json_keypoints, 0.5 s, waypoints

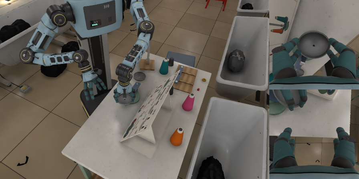R 422 -200 131, 57 6 -82, 55 -77 32, 112, tips 19 -66 131, 19 66 131, -19 66 131, -19 -66 131. L 504 -61 79, 0 0 -100, -47 -88 0, 74, tips 19 44 131, 19 -46 131, -19 -47 131, -19 45 131. Base. Camera 1119 -397 942, -56 37 -74, 52 85 3
{"right": {"points": [353.8, -207.1, 229.2, 386.4, -149.1, 109.6, 458.3, -250.8, 152.3], "thumb": [18.6, -66.0, 131.1], "index": [18.6, 65.8, 131.2], "middle": [-18.6, 65.8, 131.2], "ring": [-18.6, -65.9, 131.1]}, "left": {"points": [504.0, -61.2, 199.3, 481.7, -102.2, 79.2, 526.1, -19.3, 79.5], "thumb": [19.0, 43.9, 130.5], "index": [18.6, -46.3, 131.0], "middle": [-18.6, -46.6, 131.0], "ring": [-18.6, 44.5, 131.0]}, "base": [0.0, 0.0, 0.000]}

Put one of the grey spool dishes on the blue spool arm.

{"right": {"points": [353.5, -207.2, 229.0, 386.6, -148.9, 109.6, 458.1, -250.9, 152.3], "thumb": [18.6, -65.8, 131.2], "index": [18.6, 65.7, 131.2], "middle": [-18.6, 65.7, 131.2], "ring": [-18.6, -65.7, 131.2]}, "left": {"points": [503.6, -62.9, 193.3, 484.2, -97.3, 73.3, 521.5, -27.6, 73.4], "thumb": [18.7, 21.0, 127.9], "index": [20.6, -9.3, 125.0], "middle": [-16.6, -9.6, 125.0], "ring": [-16.6, 10.5, 125.0]}, "base": [0.1, 0.2, 0.000]}
